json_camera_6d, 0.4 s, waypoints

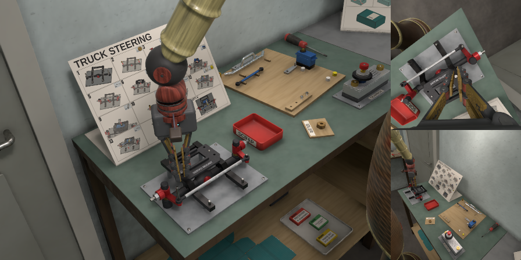R -34 93 970, 8 79 61, -99 16 -7, 8. Base. Camera 1621, -7 -79 -61
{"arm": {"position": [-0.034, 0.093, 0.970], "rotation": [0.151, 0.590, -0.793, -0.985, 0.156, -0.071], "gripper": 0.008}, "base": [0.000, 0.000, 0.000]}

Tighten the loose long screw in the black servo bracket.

{"arm": {"position": [-0.040, 0.092, 0.971], "rotation": [-0.733, 0.456, -0.505, -0.676, -0.410, 0.612], "gripper": 0.006}, "base": [0.001, 0.000, 0.000]}
